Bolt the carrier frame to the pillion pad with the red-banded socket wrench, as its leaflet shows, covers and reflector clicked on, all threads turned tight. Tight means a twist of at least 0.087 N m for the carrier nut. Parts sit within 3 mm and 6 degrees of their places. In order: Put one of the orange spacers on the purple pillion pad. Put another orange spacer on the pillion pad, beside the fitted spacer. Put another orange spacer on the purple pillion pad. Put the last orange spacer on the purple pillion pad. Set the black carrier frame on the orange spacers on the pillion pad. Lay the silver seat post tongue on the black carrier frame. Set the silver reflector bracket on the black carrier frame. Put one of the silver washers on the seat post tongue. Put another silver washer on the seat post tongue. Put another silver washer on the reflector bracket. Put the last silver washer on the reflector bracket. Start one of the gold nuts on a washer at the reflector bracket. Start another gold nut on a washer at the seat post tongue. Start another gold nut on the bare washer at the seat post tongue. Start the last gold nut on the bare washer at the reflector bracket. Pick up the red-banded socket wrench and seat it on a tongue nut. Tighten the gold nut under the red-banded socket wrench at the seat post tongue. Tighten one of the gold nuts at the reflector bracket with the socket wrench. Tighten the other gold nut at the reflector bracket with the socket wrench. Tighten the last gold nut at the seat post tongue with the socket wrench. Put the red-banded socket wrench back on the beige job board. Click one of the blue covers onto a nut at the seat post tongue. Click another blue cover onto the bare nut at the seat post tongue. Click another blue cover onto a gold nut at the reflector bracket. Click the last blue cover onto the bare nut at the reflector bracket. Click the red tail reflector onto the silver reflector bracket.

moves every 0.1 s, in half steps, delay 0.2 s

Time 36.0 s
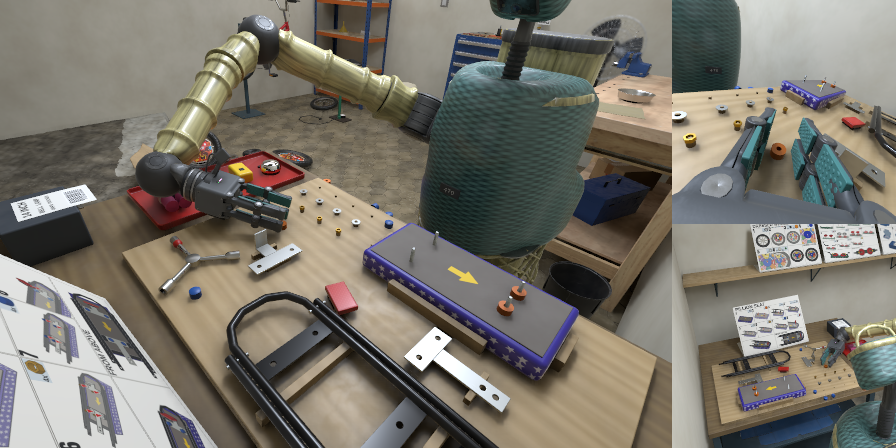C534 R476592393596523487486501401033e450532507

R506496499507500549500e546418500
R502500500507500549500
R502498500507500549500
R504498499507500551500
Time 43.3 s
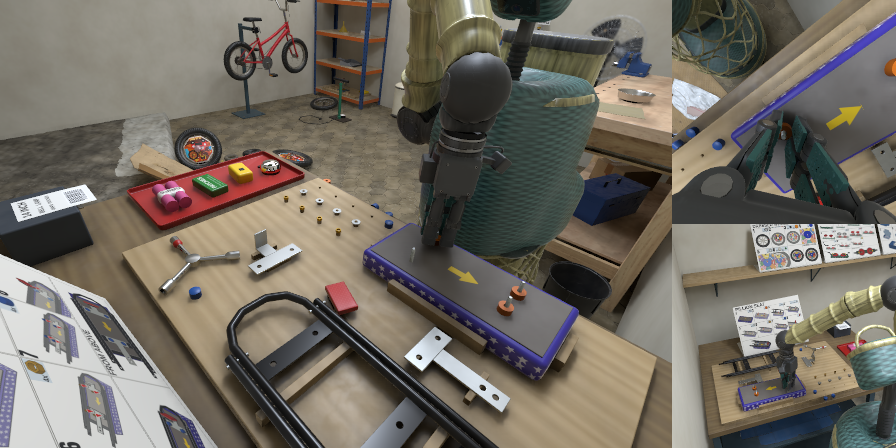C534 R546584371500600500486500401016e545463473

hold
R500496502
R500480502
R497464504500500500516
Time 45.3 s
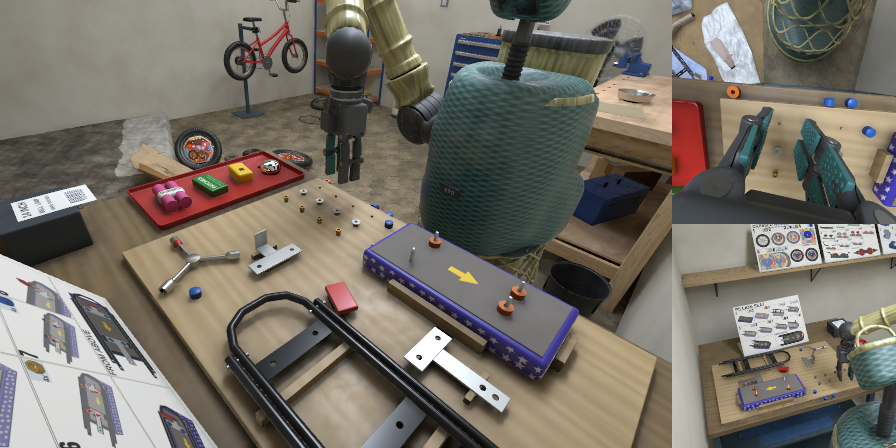C534 R506584428501600500557499418040e504470532

R465510548502482500500e426574568
R470508538502486500500e442568556
R478504529502492500500e460552543
R485502522e474534529
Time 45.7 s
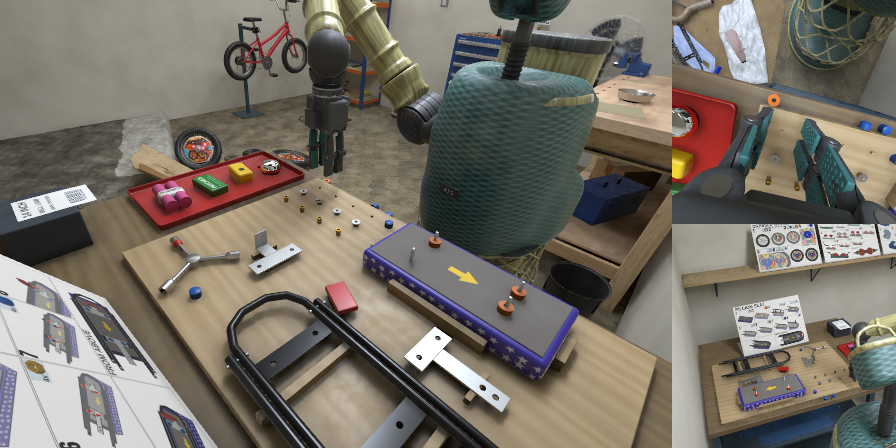C534 R497586440501600500569499428040e489484550

R493502509e486516514
hold
hold
R502498500
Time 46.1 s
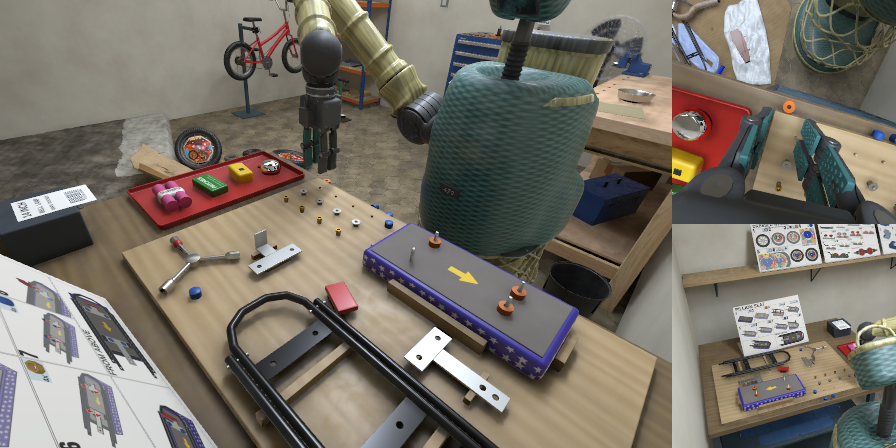C534 R494587444501600500571500429040e482493557

hold
hold
R504502503500464500492
R505504505500428500500e468536512
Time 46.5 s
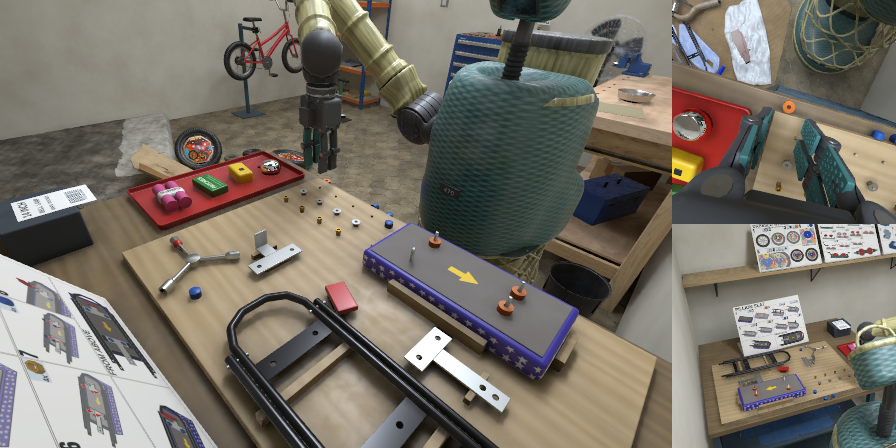C534 R494587444501600501570500429040e482493557

R505506507500418500500
R507506507500418500500e468542512
R511504506500416500500e468544512
R509504505498416498500e471540508
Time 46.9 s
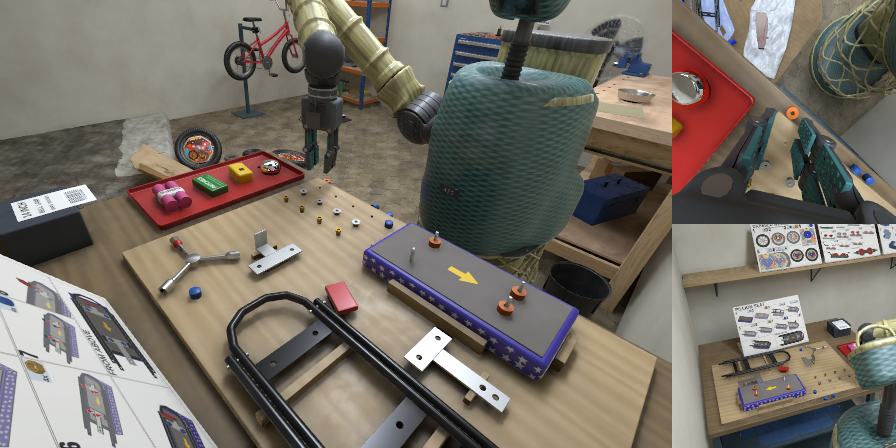C534 R495588445500600501596500472032e477499559

R507504507500416498500e475536509
R507504505500416500500e477534505
R507504505500418500500e477534505
R507506507500418498500e479532505
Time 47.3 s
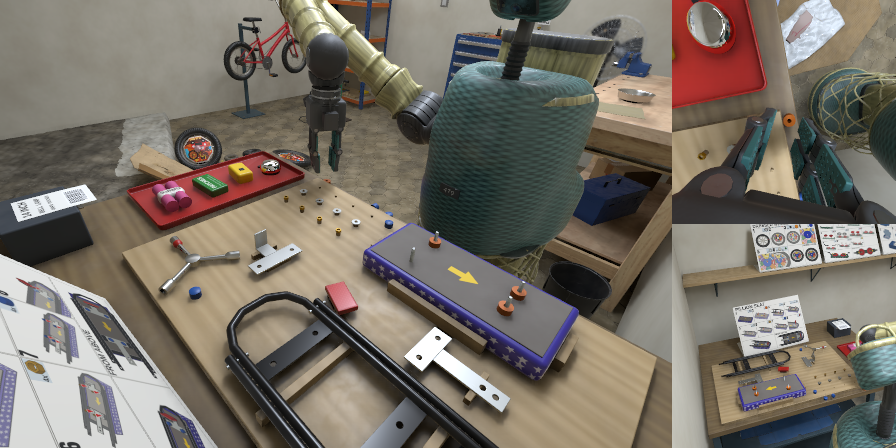C534 R497589446500600500596500529032e471507561

R509506507500416498500e481532505
R509504505500416500500e481532503
R509504505500416500500
R507504507500416498500
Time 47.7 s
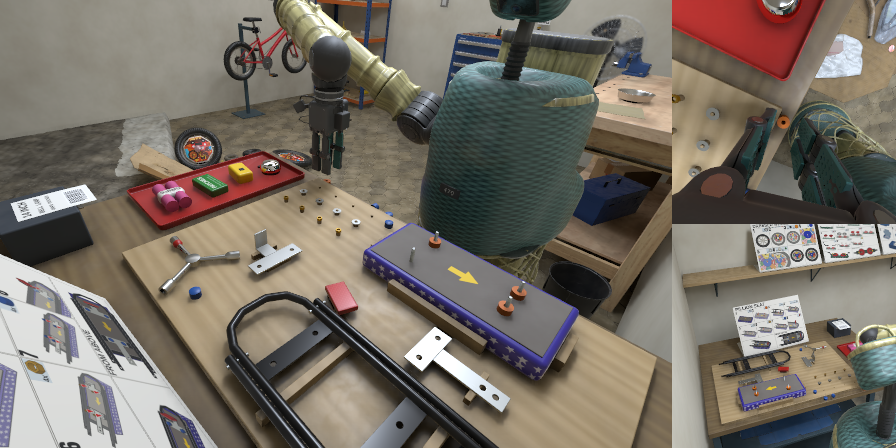C534 R499590448500600500553500585032e466515562

R507504507500418498500
R507506505500418498500
R509504505500416500500e482530501
R509504507500418500500
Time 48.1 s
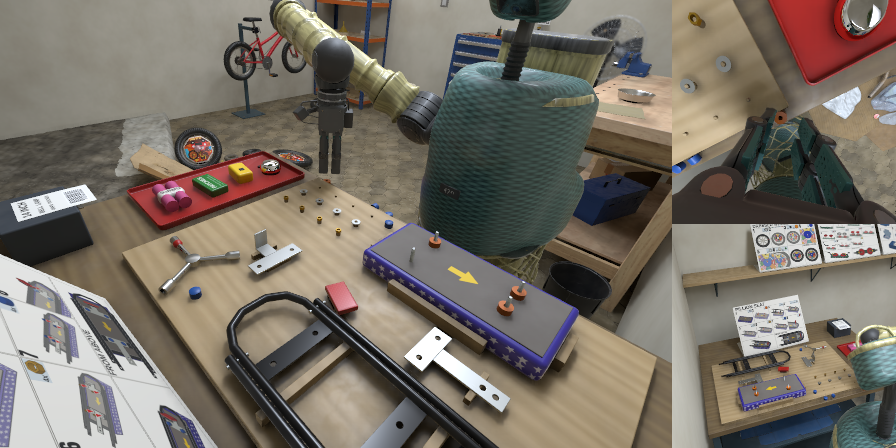C534 R500591450500600500492500600032e463521562

R507506507500426498500
R507504505500438498500
R506502503500464500500
hold
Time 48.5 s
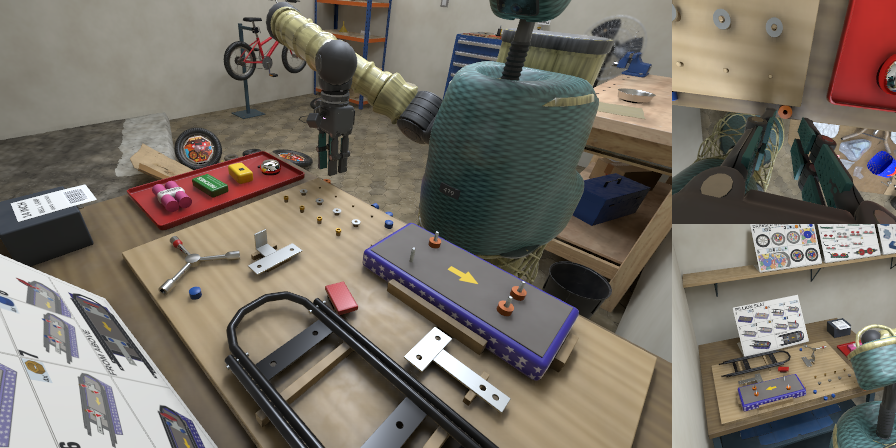C534 R502592451500600501442500581032e460526563

R500500500500498500500
hold
hold
R500512498
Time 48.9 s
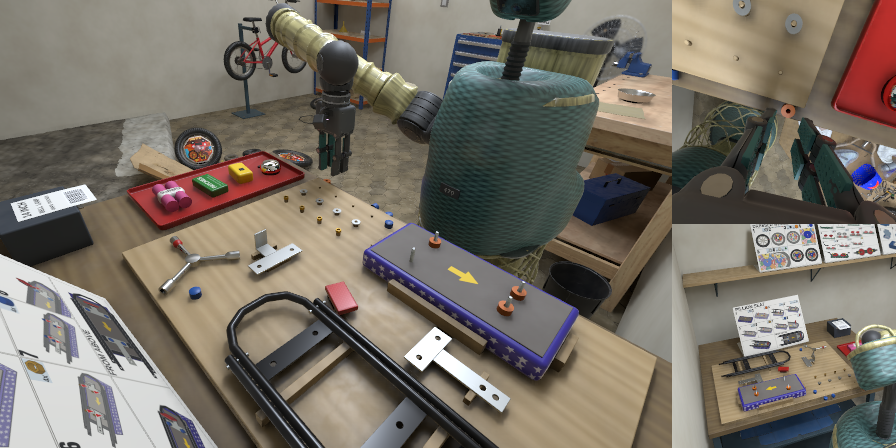C534 R502592451500600501429500571032e460527563

R500524498
R500526498
R500522500
R500518500
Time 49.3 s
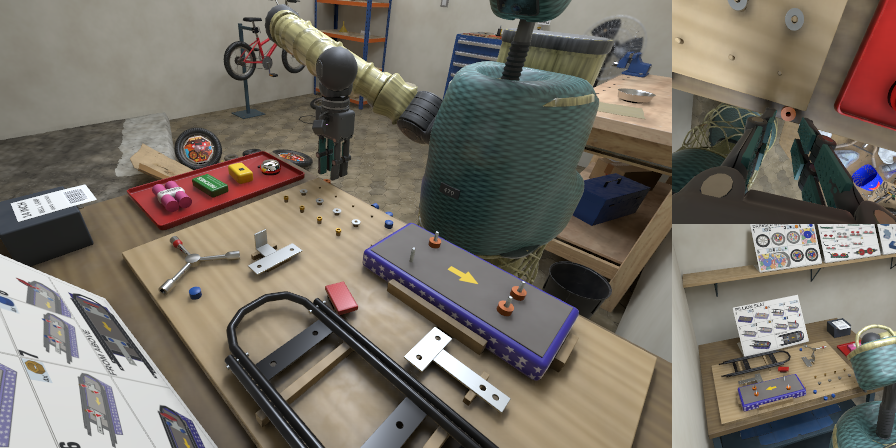C534 R502595451500600501429500571032e459528562

R500512498
hold
R500500500
R500500500500500500484
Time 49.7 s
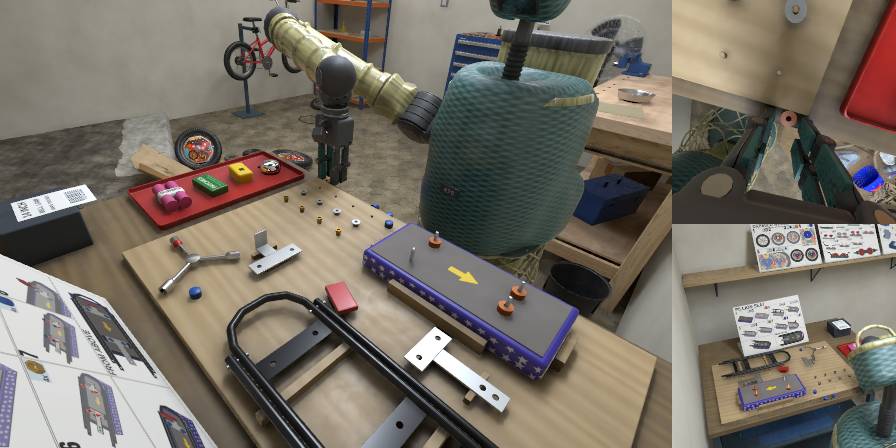C534 R502599451500600501429500571032e458529562

hold
hold
hold
hold
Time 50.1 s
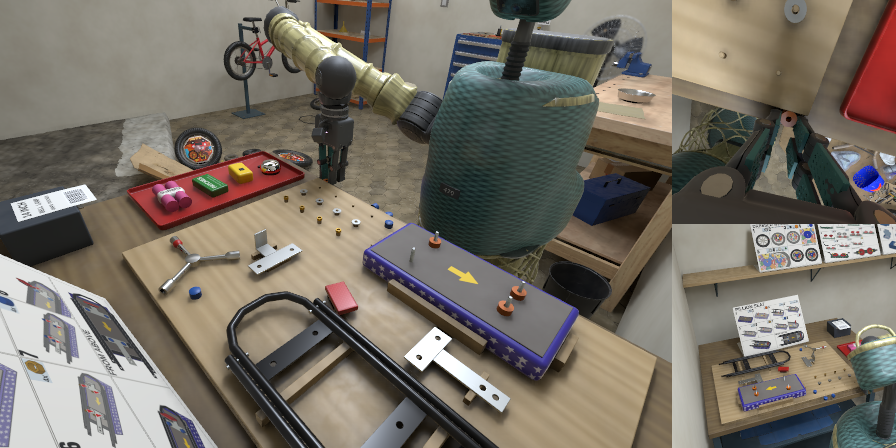C534 R502599451500600501429500571019e458529562

R500500500500500500495
hold
hold
R502482498e500500502
R503462494500504500500
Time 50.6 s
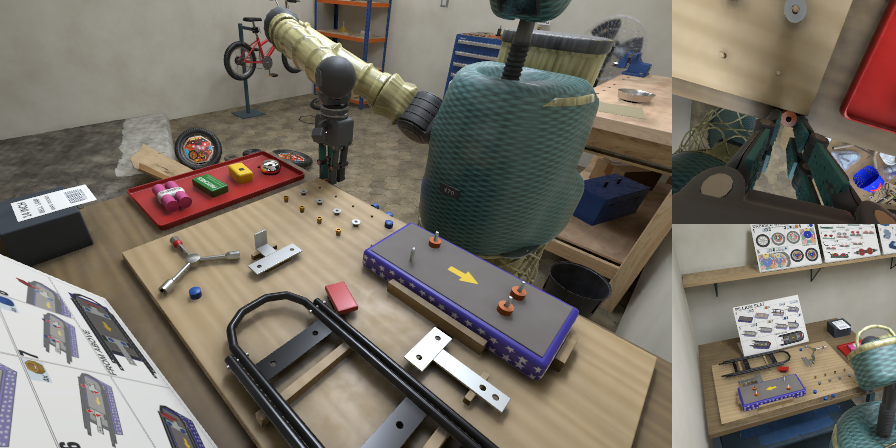C534 R502599451500600501429500571019e458529562

R507454481500524500500
R511454461500546500500
R519466436500564500500
R526476417500576500500e515428409
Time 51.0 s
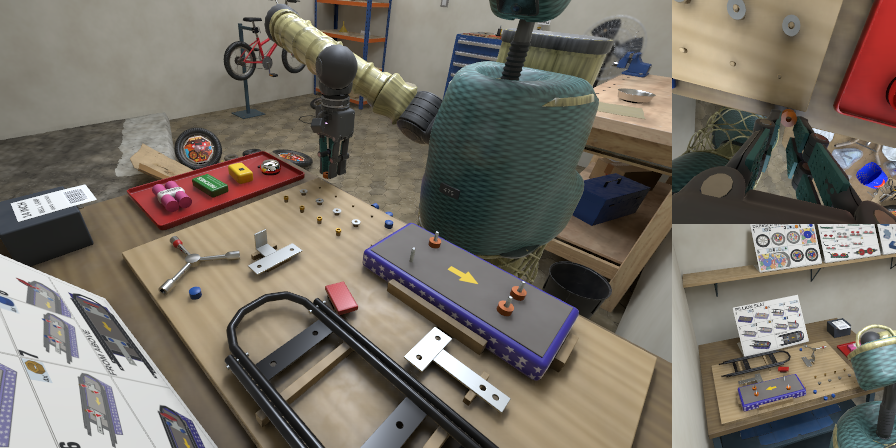C534 R502594450500600500432500574019e459526561

R527482407500582502500e520426398
R527482405500584502500e530426401
R527482405498584502500e540428405
R527482405498584502500e546430405
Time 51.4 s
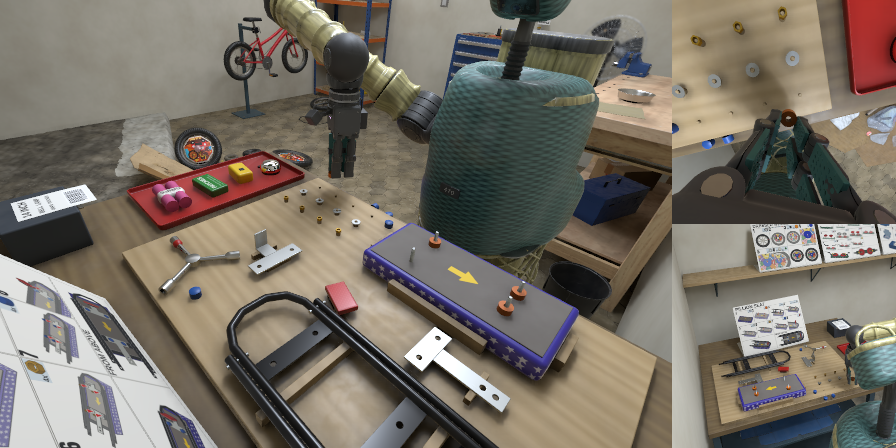C534 R506587435501600501477499597019e463510542

R527482407498584500500e553432408
R527482407498586500500e559436409
R527480405498586502500e565440408
R527482405500584502500e571444409
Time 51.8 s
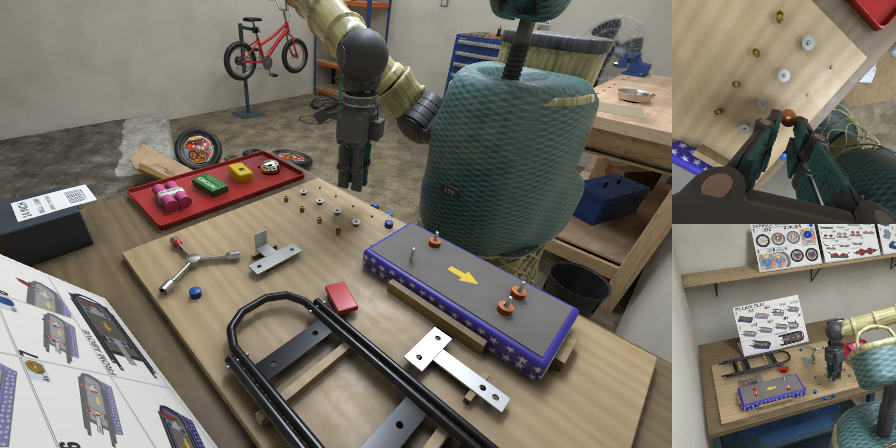C534 R513582412500600501548499588019e473494520

R527482405500584502500e577448412
R527482407498584500500e581454414
R527482409498584500500e582458419
R525482411498582502500e582466419
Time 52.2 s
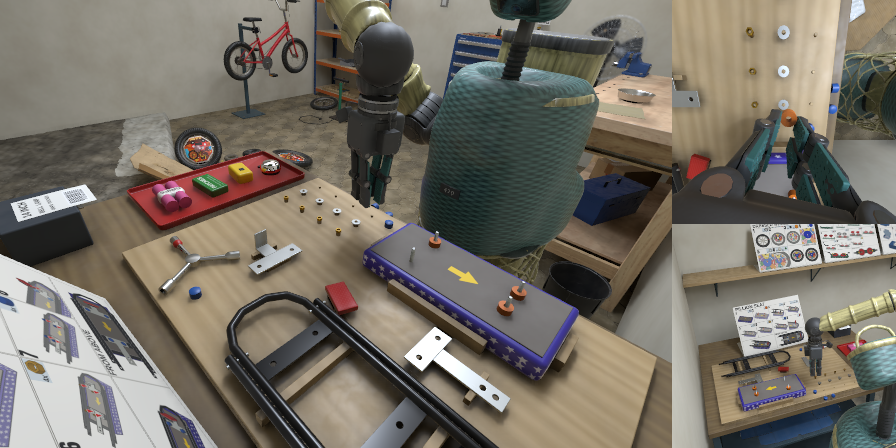C534 R519578391500600501592500540019e489482499

R524488415498574502500
R523492424498568500500
R519498434498560500500
R516504444500550500500
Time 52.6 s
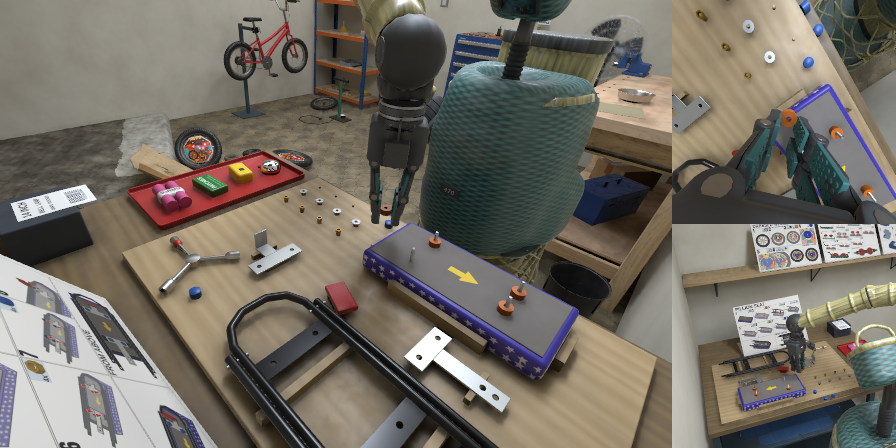C534 R525575371500600501598500480019e507474481

R513510453500538500500
R509512463498526500500e523508465
R508510475498512500500e509508477
R504508484e504506484
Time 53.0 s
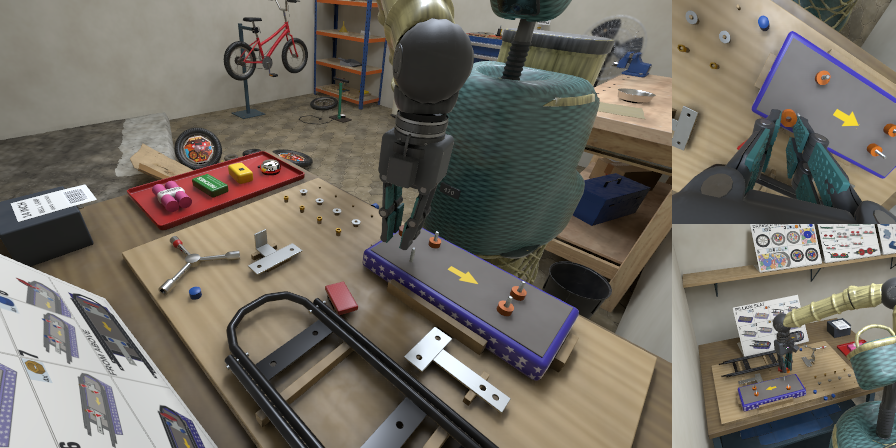C534 R528576358500600501582500443019e520473468

R503504492e501504492
Re500502498
hold
hold
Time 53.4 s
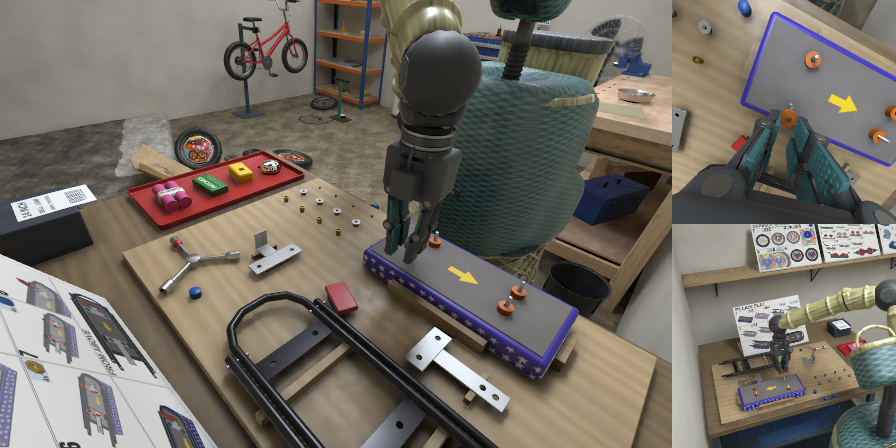C534 R529578354501600500579500439019e521474464

R506502503
R509506507
R509508507
R507510507
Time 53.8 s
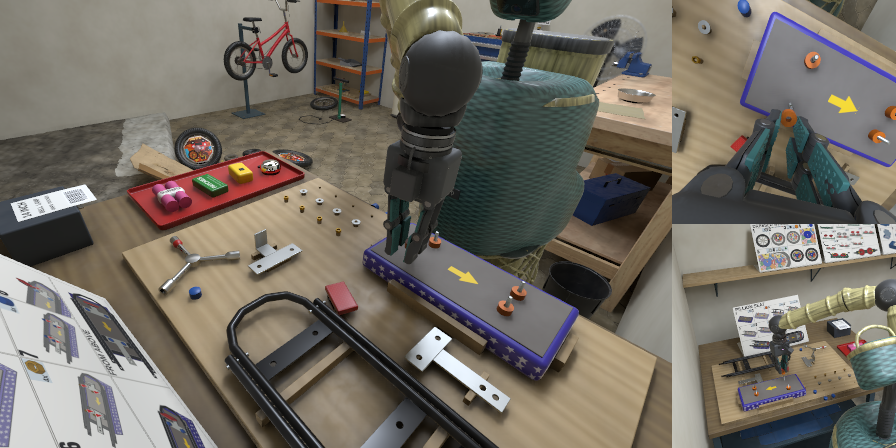C534 R530578354501600500579500439019e521474464

R503512505
R502510500
hold
R500502500
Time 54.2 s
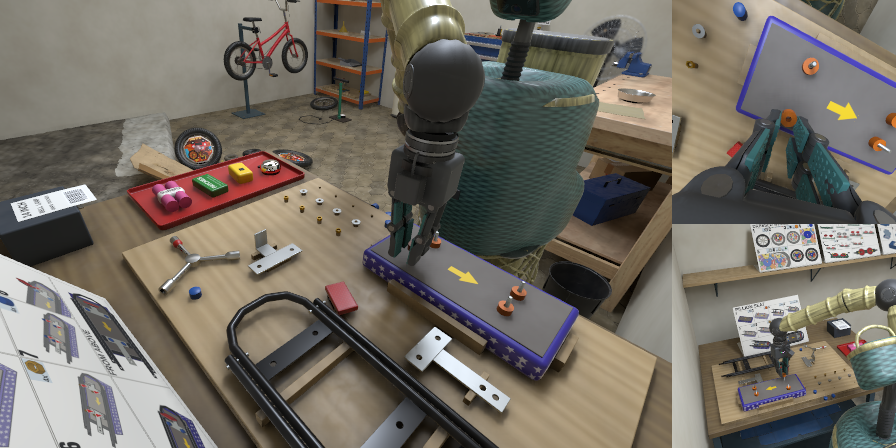C534 R531580355501600500579500439019e522474465

hold
hold
R500512500
R500524500
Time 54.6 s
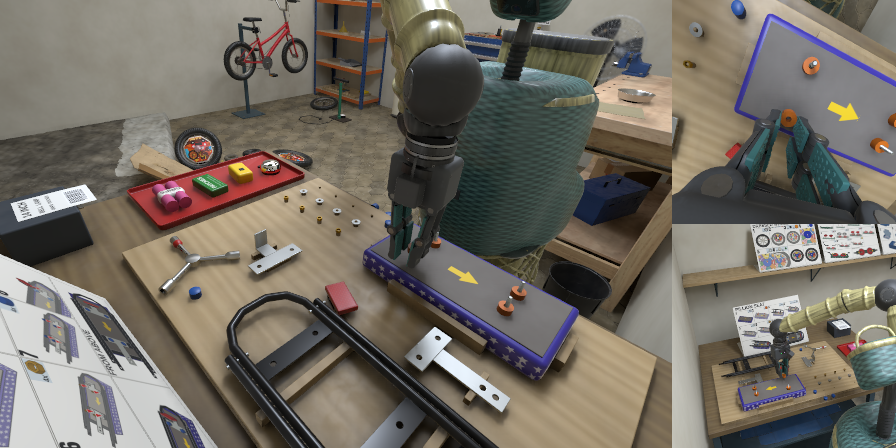C534 R531581355501600500579500439019e522474464

R500526500
R500518500500502500510
R500510500500502500509
hold
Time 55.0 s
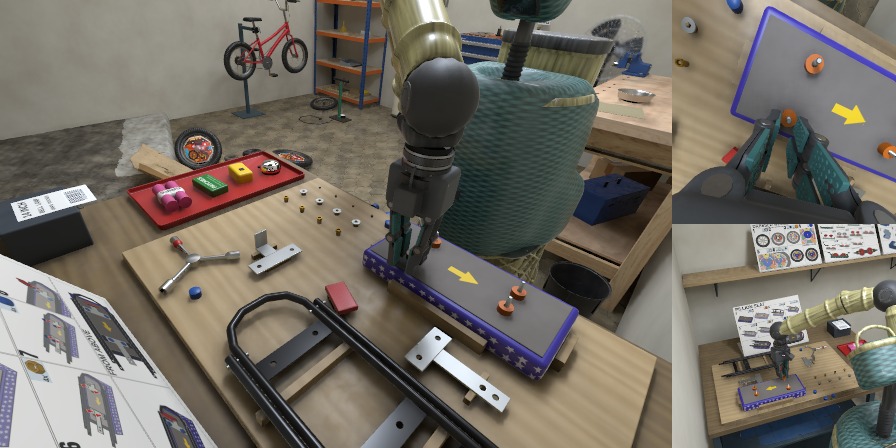C534 R531585355501600500579500439019e522475463

hold
R502496500e496500501
R502482500e497496508
R498468498500496500514e498494512
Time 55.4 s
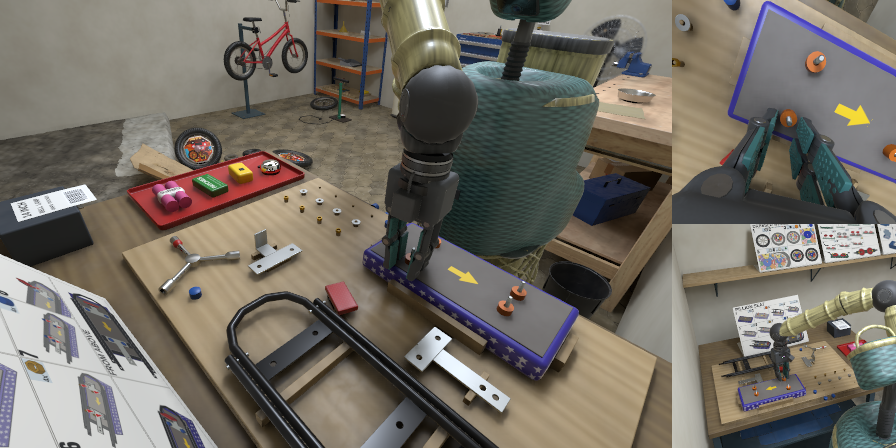C534 R531586355501600500579500438028e522475462

R496458487500482500500e489502507
R494456473500466500500e477514495
R490476456500452500500e465530477
R485496445500444502500e459544460
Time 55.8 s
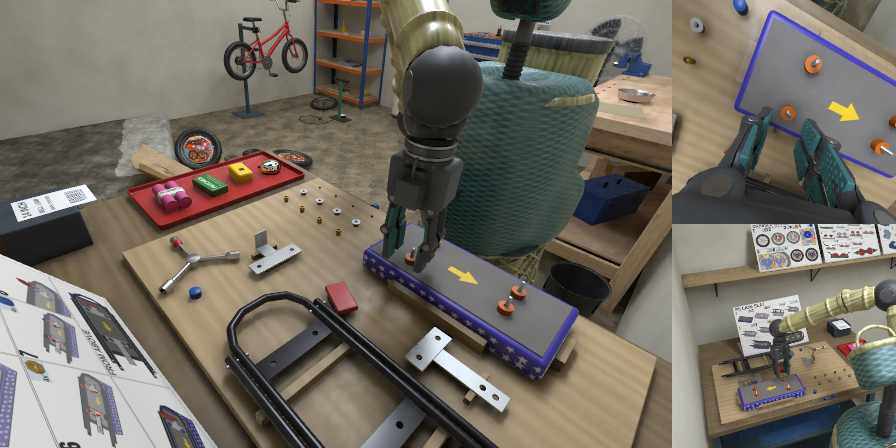C534 R531580354501600500582500443042e521475464

R486510440500440500500
R486514440500438500500
R486516440498438500500
R486514440498440500500
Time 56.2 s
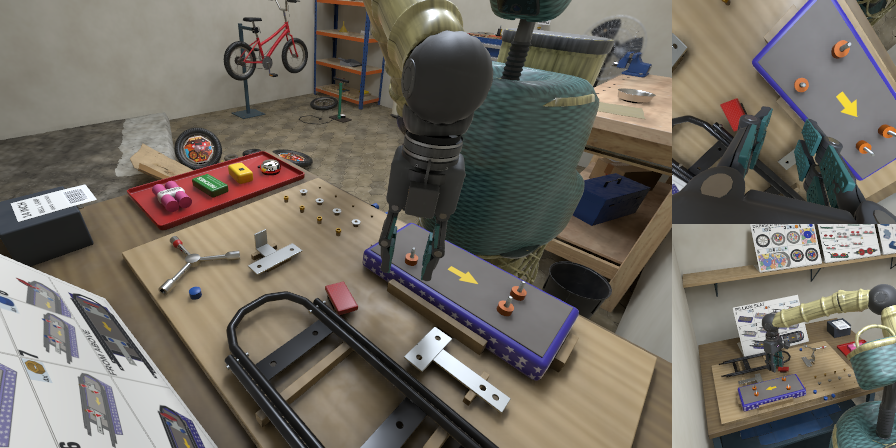C534 R528577343500600501598500481042e512484456

R484516441500440500500
R486516441498440502500e478560453
R488516444498444502500
R487512452498448500500
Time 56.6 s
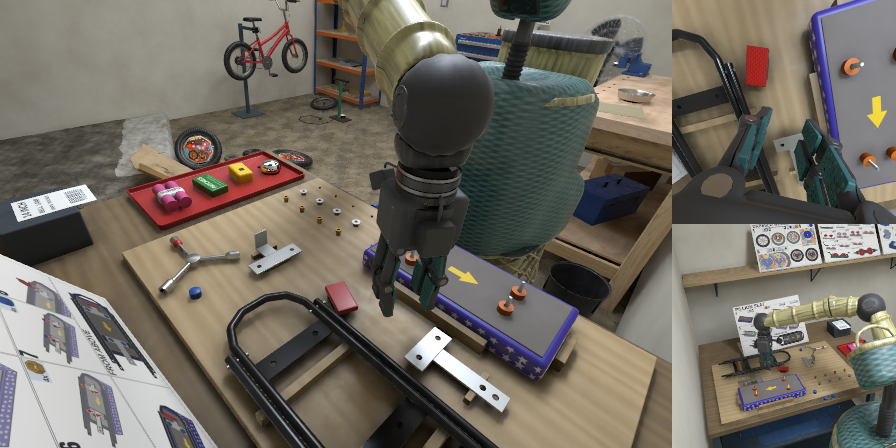C534 R524580330500600501596499528042e506496444

R492510458498456500500
R493510467498466500500
R495506475500480500500
R496504483500490502500
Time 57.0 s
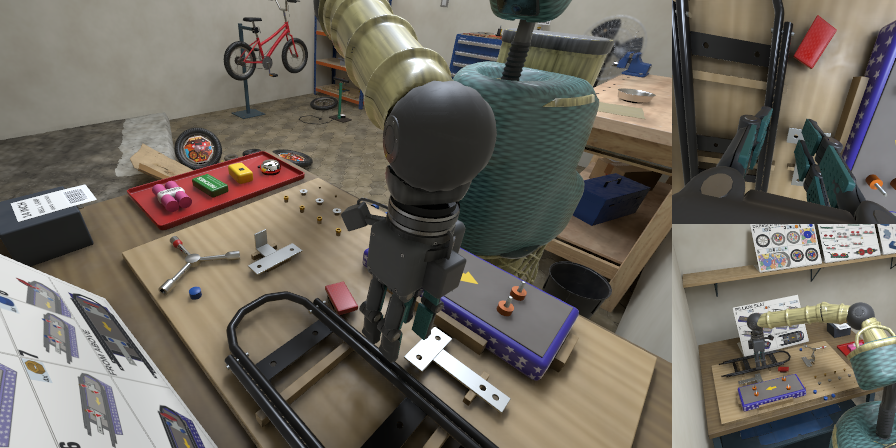C534 R522583318500600500578500563042e504508435

R499502490
hold
hold
R494514501
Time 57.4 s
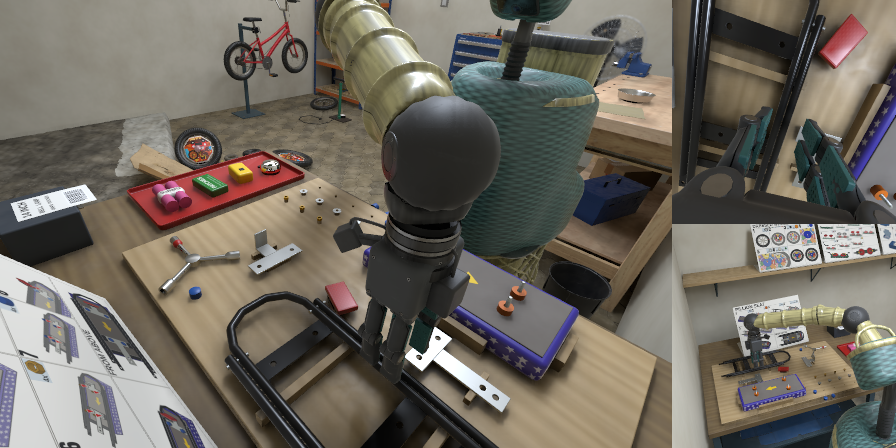C534 R521584314500600500571500571042e505511432

R492528503500502500500
R494532503e484514500
R498528502
R500522500498500500500
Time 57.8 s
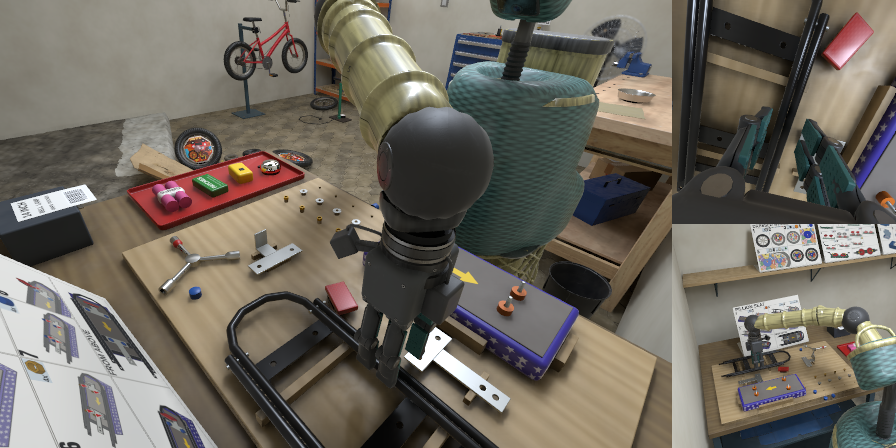C534 R520588314500600500571500570042e504512432

R500516500
hold
hold
R502500500500500500470
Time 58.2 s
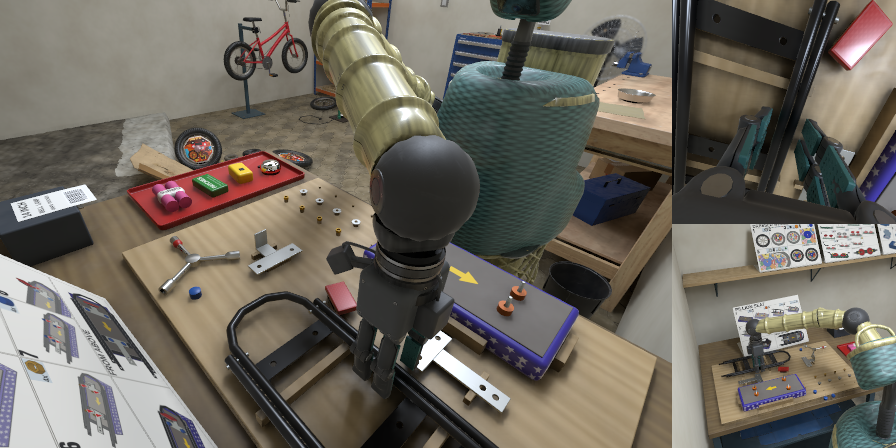C534 R519593314500600499571501570042e502514432

hold
hold
R500502500
hold
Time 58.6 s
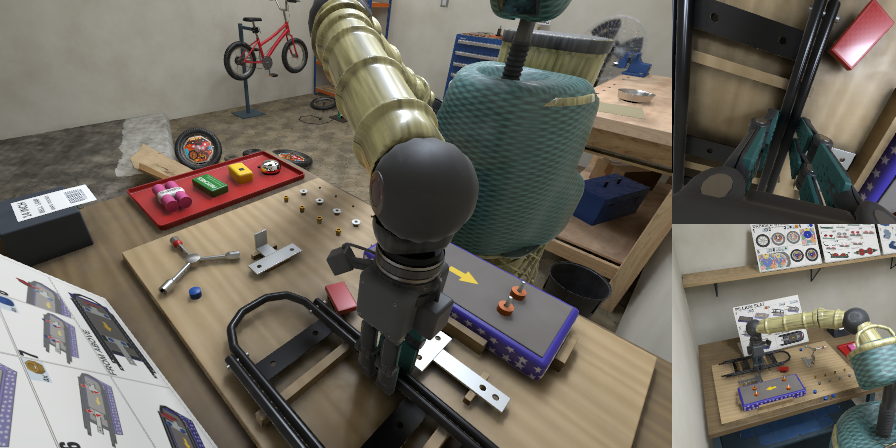C534 R519593314500600499571501570024e502514432

hold
R500482500
R500462500
R500440500
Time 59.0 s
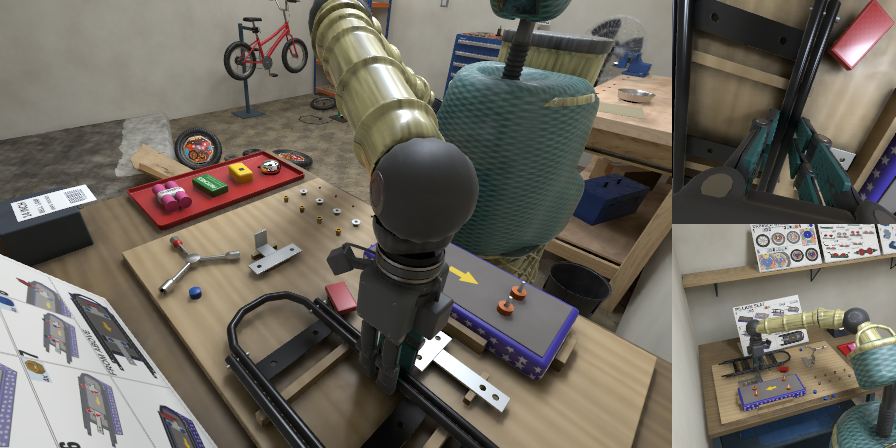C534 R519593314500600499571501570024e502514432

R506426503
R522430515e512466518
R542442530e508462527
R558464545
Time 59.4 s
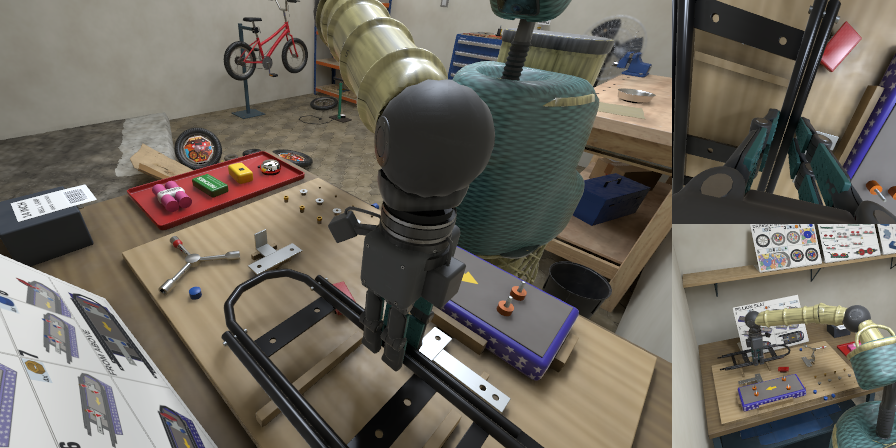C534 R520580315501600500571500570024e504510433

R567484552
R571496554
R571498554e508464531
R573496555e508468529
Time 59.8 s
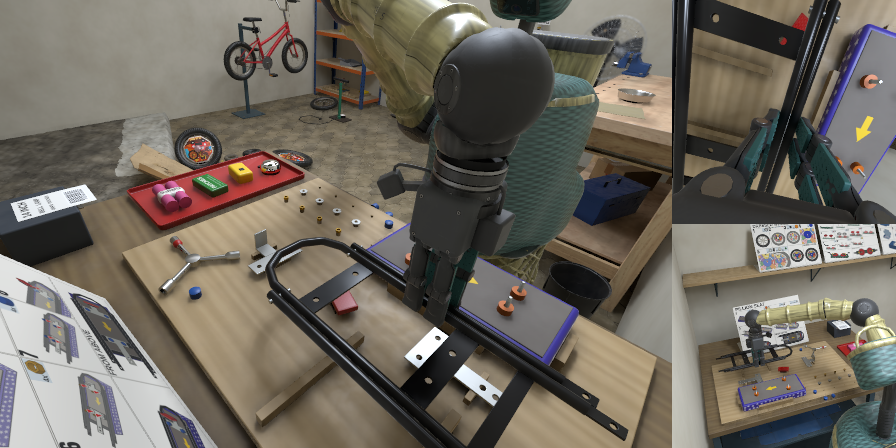C534 R534574325500600499571501570024e506501440

R573496557500500500500
R573498557
R573496555
R568498550e515474520
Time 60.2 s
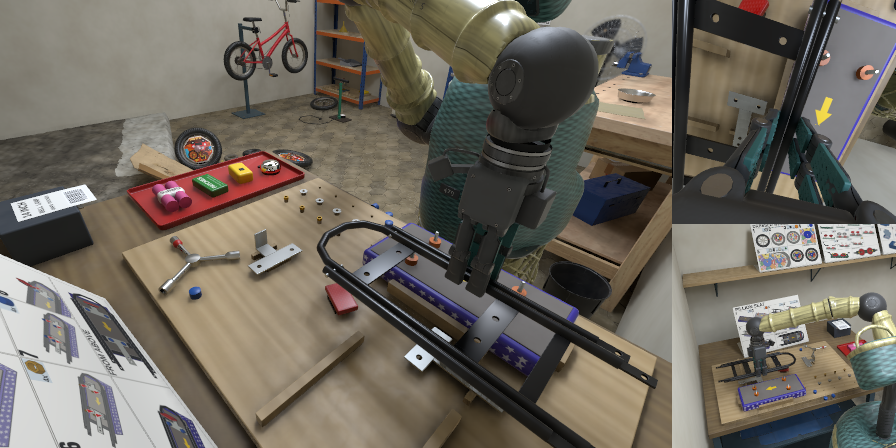C534 R550574337500600499571500570024e508493447

R562498547
R555500542
R549500537500498500500
R540504530
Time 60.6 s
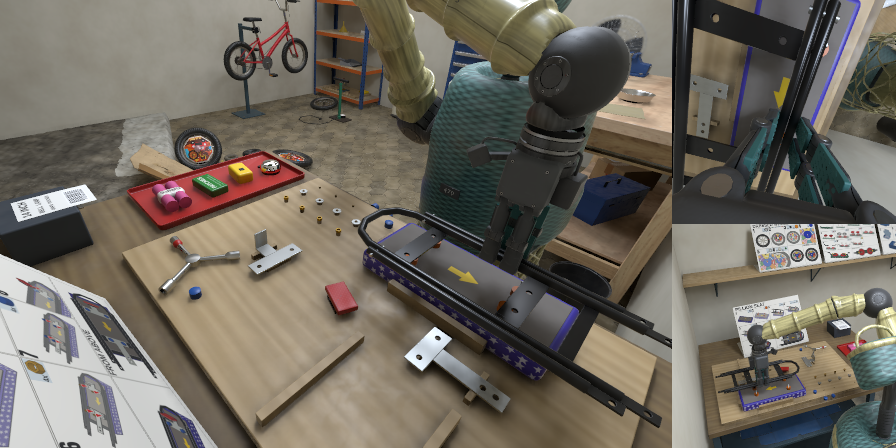C534 R564574348500600499571500570024e512487452

R529508522500500500500
R518510513
R511510508
R504506503
